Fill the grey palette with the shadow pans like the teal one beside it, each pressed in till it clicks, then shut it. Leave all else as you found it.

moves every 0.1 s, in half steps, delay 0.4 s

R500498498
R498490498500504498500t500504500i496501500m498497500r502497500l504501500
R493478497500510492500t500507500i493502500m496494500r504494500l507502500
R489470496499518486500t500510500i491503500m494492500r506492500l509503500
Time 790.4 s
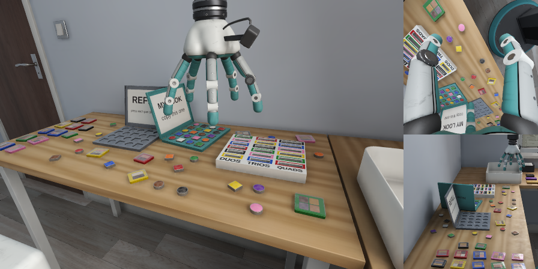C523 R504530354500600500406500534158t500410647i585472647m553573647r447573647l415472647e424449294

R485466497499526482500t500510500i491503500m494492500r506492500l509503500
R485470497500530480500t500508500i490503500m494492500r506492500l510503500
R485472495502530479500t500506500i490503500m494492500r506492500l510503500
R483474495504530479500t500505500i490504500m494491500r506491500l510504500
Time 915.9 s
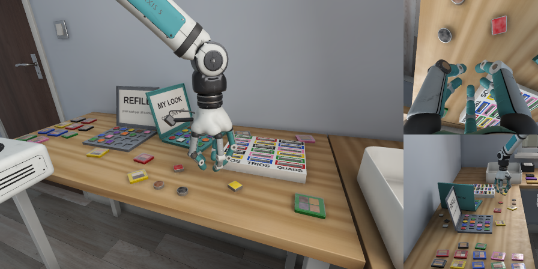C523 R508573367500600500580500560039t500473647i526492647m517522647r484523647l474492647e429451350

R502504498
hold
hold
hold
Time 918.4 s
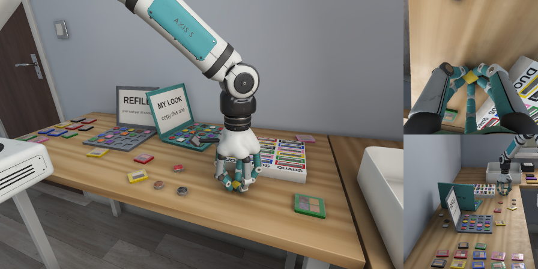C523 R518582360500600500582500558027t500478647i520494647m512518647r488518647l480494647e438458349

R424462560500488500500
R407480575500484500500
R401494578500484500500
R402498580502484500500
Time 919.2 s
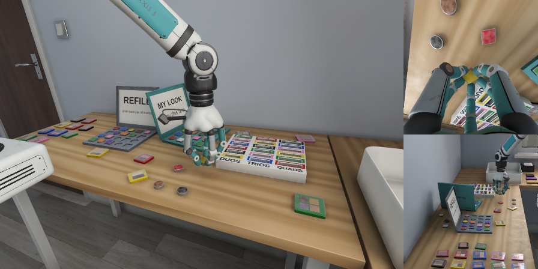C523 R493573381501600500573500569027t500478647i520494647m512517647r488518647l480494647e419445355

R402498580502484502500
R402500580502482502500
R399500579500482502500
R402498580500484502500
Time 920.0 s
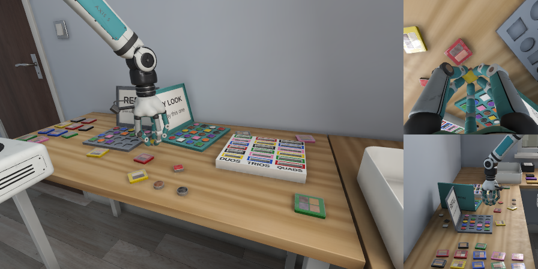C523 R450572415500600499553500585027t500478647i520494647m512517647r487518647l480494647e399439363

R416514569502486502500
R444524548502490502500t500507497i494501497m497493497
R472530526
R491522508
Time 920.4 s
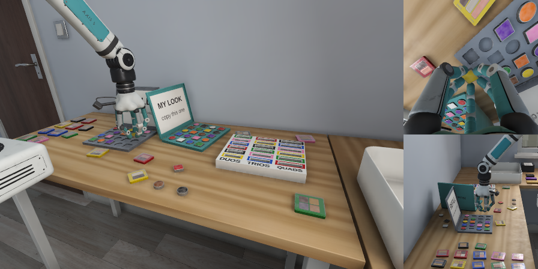C523 R429573432501600499542501591027t500478647i520494647m512517647r487518647l480494647e393439369

hold
hold
hold
hold
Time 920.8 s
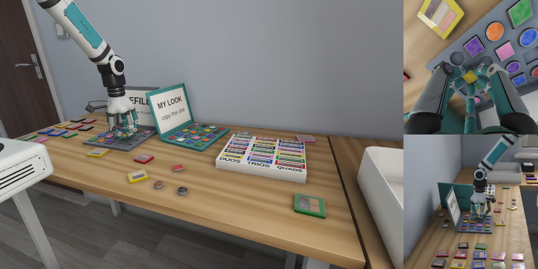C523 R421578439500600500538500592027t500478647i520494647m513517647r487518647l480494647e392442375

hold
R504500497
hold
R504498497
R502498498
hold
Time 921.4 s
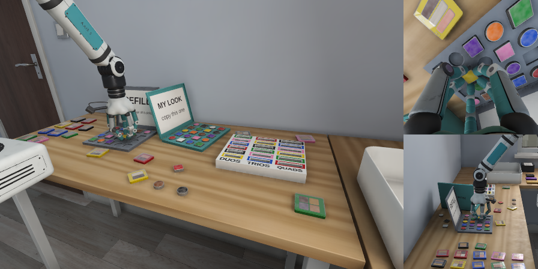C523 R421578439500600500538500592027t500478647i520494647m513517647r487518647l480494647e393442375

hold
R502504498500496500500t500504499i497501499m499497499r501497499l504501499
R504508497500494500500t500501500i499500500m500499500r500499500l501500500
Rt500499500i501500500m500501500r500501500l499500500
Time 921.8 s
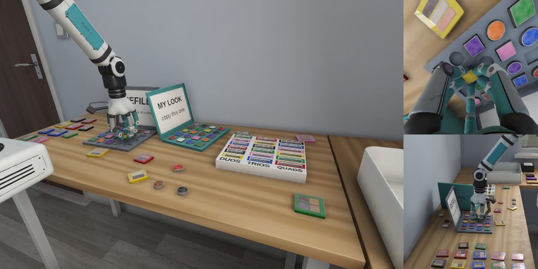C523 R421579439500600500538500592027t500478647i520494647m513517647r487518647l480494647e393442375

Rm501501500r499501500
R500498498t500499499i501500499l499500499
R500494498t500498500i501499500m501501500r499501500l499500500
R500488498t500495500i505498500m503504500r497503500l495498500
R503484493t500496499m503504499r497504499
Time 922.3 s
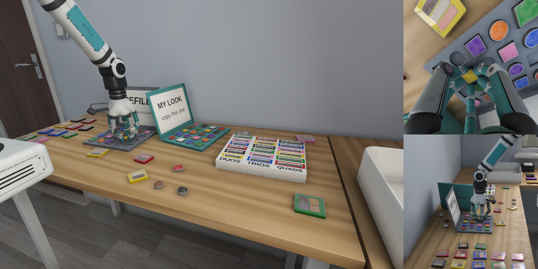C523 R422580439500600500536500593030t500477648i521493647m513518648r487519647l479493648e393442376

R512474479t500498499r498502499l496499499
R525468460
R543476428
R558490403
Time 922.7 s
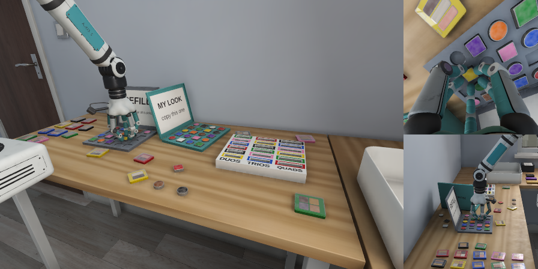C523 R422578439500600500536500593036t500473648i524492647m515521647r485521647l476492647e393441375

R566496391
R568498389
R568498389500502498500
R568500389l501500500
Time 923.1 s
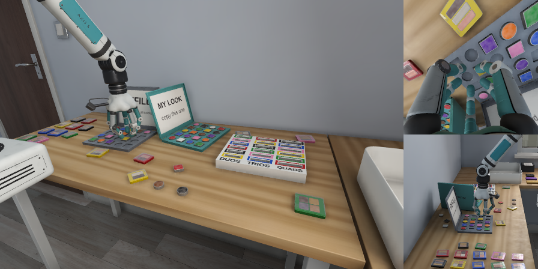C523 R428573428500600500536500593039t500472647i526492647m516523647r484522646l473492646e392438365

R568500389
R568500389
R566500389498502498500
R566500391
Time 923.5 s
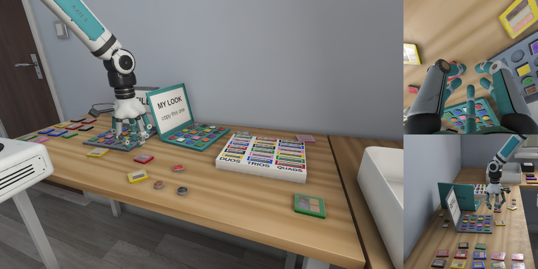C523 R443573405500600501536499593039t500472647i526492647m516523647r484522646l473492646e393436355

R565506396
R559514405
R542526435
R522532465
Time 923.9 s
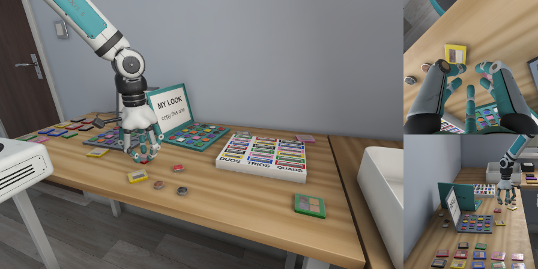C523 R457573381500600501537499593039t500472647i526492647m516523647r484522646l474492646e396435349

R508522486
hold
hold
hold
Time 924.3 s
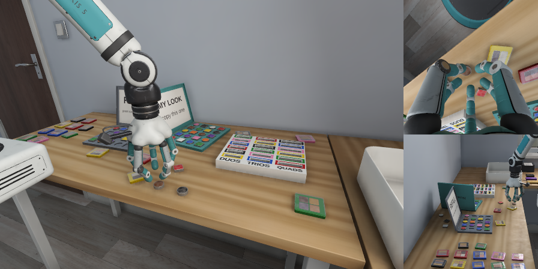C523 R467577364500600501537499593039t500472647i526492647m516523647r484522646l474492646e404437347

hold
hold
R498500502
hold
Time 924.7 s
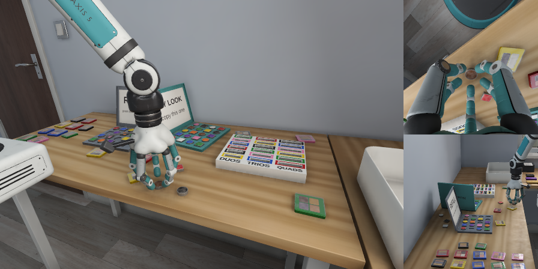C523 R468579363500600500537500593039t500472647i526492647m516523647r484522646l474492646e405438347

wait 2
R500508500t500504500i496501500m498497500r502498500l503501500
R498516500t500505500i495502500m497496500r503497500l504501500
R498520500t500505500i495502500m497496500r503497500l504501500
R500518500t500505500i495502500m497496500r502496500l505501500
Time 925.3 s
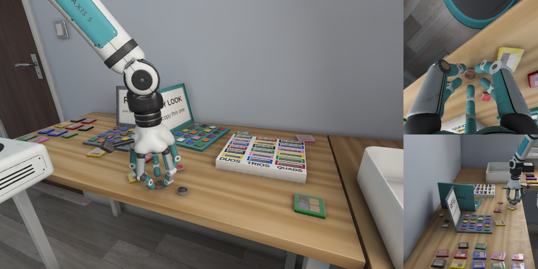C523 R468579364500600500537500593039t500472647i526492647m516523647r484522646l474492646e405438347

R500510500t500505500i495502500m497496500r502496500l505501500
R500508500500502500500t500505500i495501500m497496500r502496500l505502500
Rt500503500i499500500m497496500r501500500l501500500
R500510500500500500500t500502498i496501498m498497498r502497498l504501498
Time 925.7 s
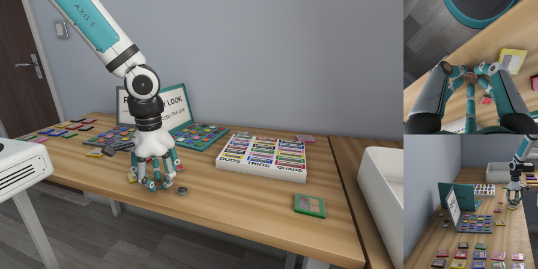C523 R467582364500600500537500593030t500477647i521493647m514519647r486519646l478493646e408439348

Rt500505497i493502496m496495496r504494496l507502496
R500508498
R500502498t500504498
R500494500m497495498r503495498
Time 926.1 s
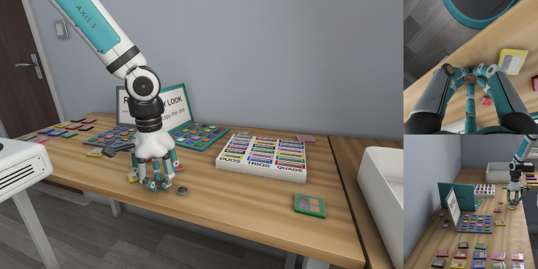C523 R467582364500600500538500593025t500480647i519494647m512517647r487518647l480493647e408439348

R495472505
R487452517
R466454547
R444468576
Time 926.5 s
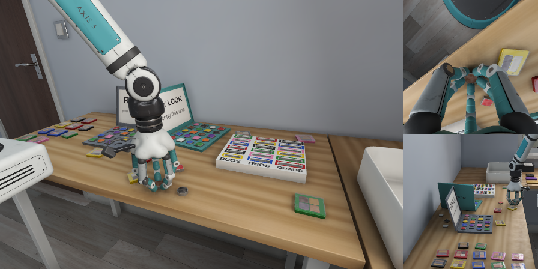C523 R468583364500600500538500593024t500481646i518494646m512516646r488517646l481494646e408439348

R431482595
R428494602
R427500604
R427500604
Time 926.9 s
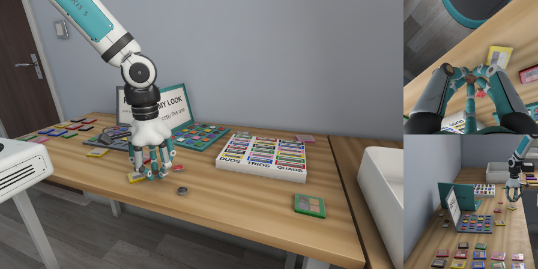C523 R463575371500600500538500593024t500481646i518494646m512516646r487517646l481493646e397436348

R426500602
R426500602
R425498604
R425498604
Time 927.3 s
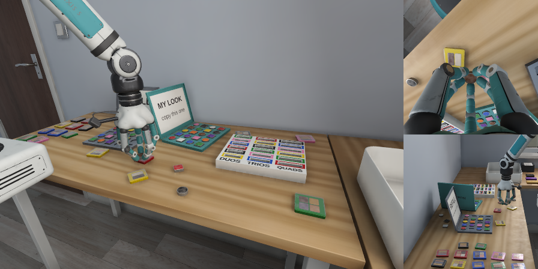C523 R447573393501600499538501593024t500481646i518494646m512516646r487517646l481493646e392435353

R427500604
R429502604i494501498r504495497l505503498
R430506599
R436512590
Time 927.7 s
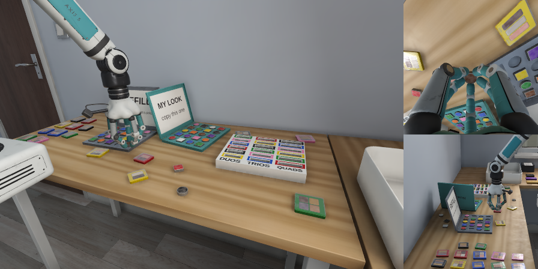C523 R431573415501600499538500593024t500481646i518494646m512516646r488517646l481493646e390436360

R455522562
R478530531
R494522509
hold
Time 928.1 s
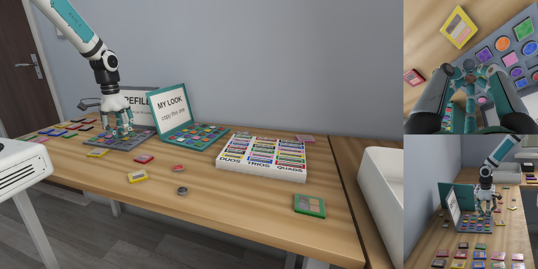C523 R416574436501600499538500593024t500480646i518494647m512516646r488517646l480494646e389439372

hold
R500498498i494502497m496495497l506501497
hold
hold
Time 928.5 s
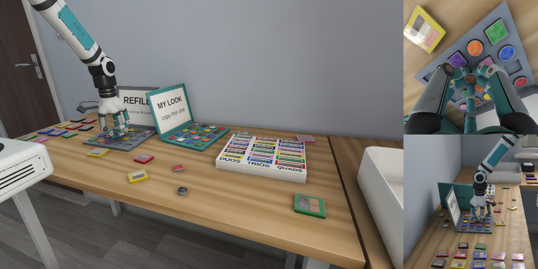C523 R411579443500600500538500593024t500480646i518494647m512516646r488517646l480494647e389442377

R502498498
hold
hold
R502498498
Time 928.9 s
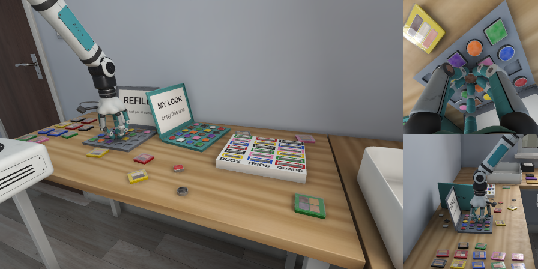C523 R411579443500600500538500593024t500480646i518494647m512516646r488517646l481493646e389442377

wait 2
R501502496t500502500i497501499m498498499r502497499l503501499
R501506494t500501500i499500500m500499500r500499500l501500500
Rt500499500i501500500m500501500r500501500l499500500
Rm501501500r500501500
R500496498t500499499i501500499r500501499l499500499
R500492498t500498500i501499500m501501500r499501500l499499500
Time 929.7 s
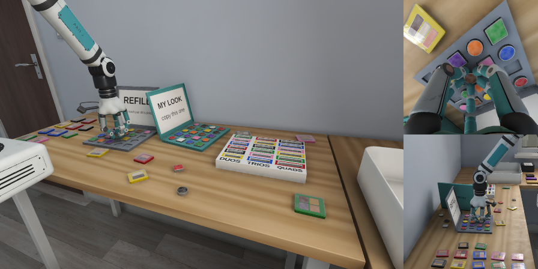C523 R411579442500600500538500593025t500480647i519494647m512517647r487517647l480493647e389442377

R502488498t500495500i505498500m503504500r497504500l495498500
R504484497t500494500i506498500r497504500
R517476484500496500500l496499500
R537470468500490500500
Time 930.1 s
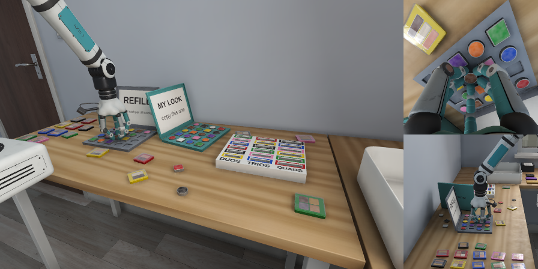C523 R411579442500600500538500593028t500479646i520494647m513518647r487518646l479493646e389442377

R565476445500482500500m501501500
R585488424500476500500
R595496414500474500500
R597498414500474500500
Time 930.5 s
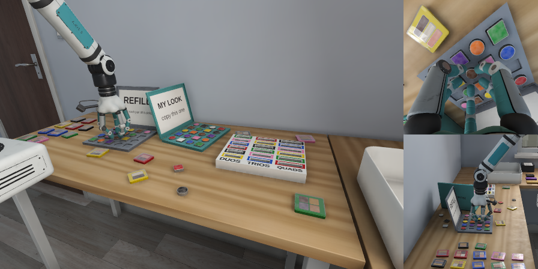C523 R414575440500600500536500593038t500473646i525492647m515521647r484522646l475491646e389440372

R597500414500474500500
R597500414500472498500
R597500414498472498500
R598500416498474498500
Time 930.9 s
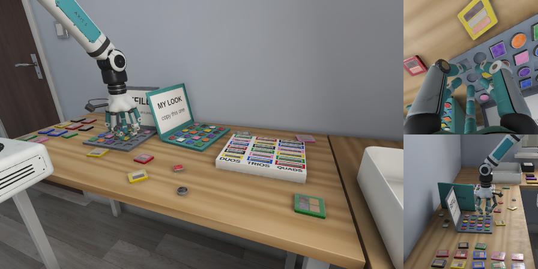C523 R432573425500600501519500598039t500472646i526492647m516522647r484522646l474491647e393438364

R598500416500474498500
R597500414500472498500
R594506416498474498500
R585514426498478498500
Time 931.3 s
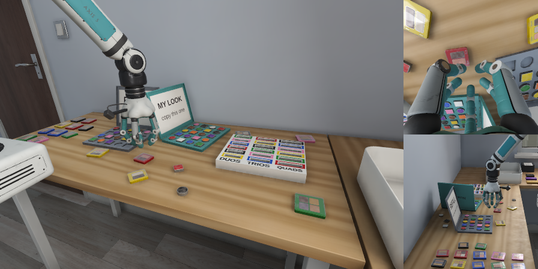C523 R452573407499600501499499600039t500472646i526492647m516522647r484522646l474491647e400438359

R557526450500484498500
R530532474500490498500
R510522490
hold
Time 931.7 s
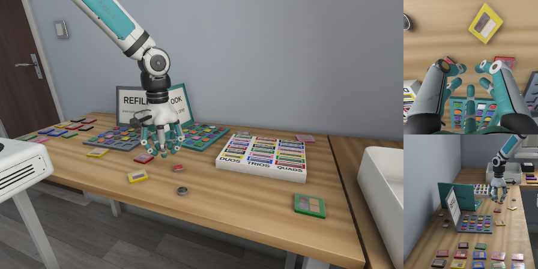C523 R472574389499600500480499598039t500472646i526492647m516522647r484522646l474491647e410441356

hold
hold
hold
hold
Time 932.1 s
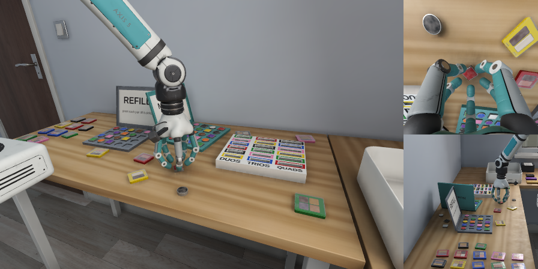C523 R478579384499600500474499597039t500472646i526492647m516522647r484522646l474491647e414443356

R498498500
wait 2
R500500500
hold
Rt500501500i498500500m499498500r501499500l501501500
R498506500t500504500i495501500m497496500r503496500l504502500
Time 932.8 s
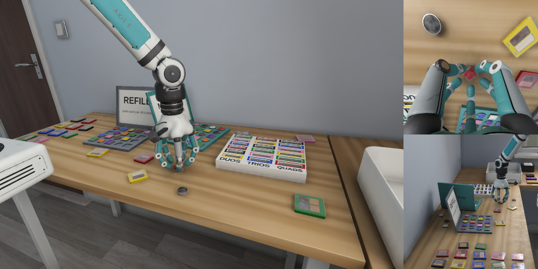C523 R478579384500600500474500597039t500472646i526492647m516522647r484522646l474491647e414443356

R498514500m497496500
R498520500500498500500t500504500i495502500m497495500r503496500l505501500
R498518500t500504500i495502500m497495500r503496500l505501500
R498512498t500500501i495502500m498497500r503496500l505501500
Rt500502499i497501498m498497498r501498498l503501498
R500510498t500505497i494502496m496494496r503495496l506502496
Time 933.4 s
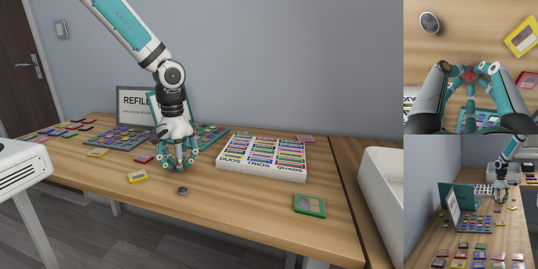C523 R478582384500600500474500597031t500476646i522493647m514519647r486519647l477493647e416444357

hold
Ri495502498r503496498
Rt500504499m497495498
R498502500i495501498
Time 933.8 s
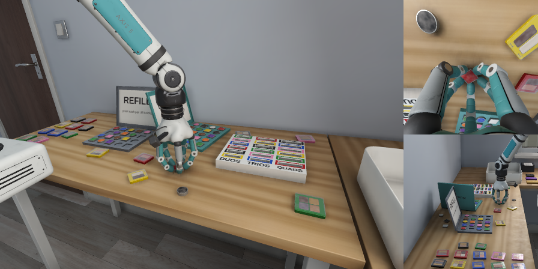C523 R478582384500600500473500596028t500476647i520493647m512517647r487518647l479493647e416444357

R498494500
R493474503500502500500
R484456511500506500500t500504498r502496498l505501498
R457456533500516500500
R431468554500526500500m498494497
